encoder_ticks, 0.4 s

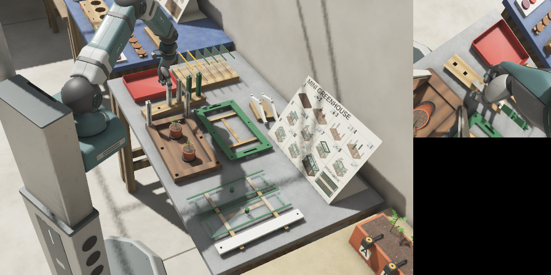R joints -17 57 81 42 -55, 581 140 130, -18 -57 -80, 24 76 -60, 20, tips 25 32 125, 22 65 94, 5 68 99. Torso joints 768. Base. Camera -506 -892 1233, 59 44 -68, 63 -77 5
1854,2700,2967,2526,1420,20,25,32,125,22,65,94,5,68,99,768,0,0,2048

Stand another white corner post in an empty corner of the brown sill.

1856,2699,2970,2522,1417,21,20,30,125,22,65,94,5,69,99,768,0,0,2048
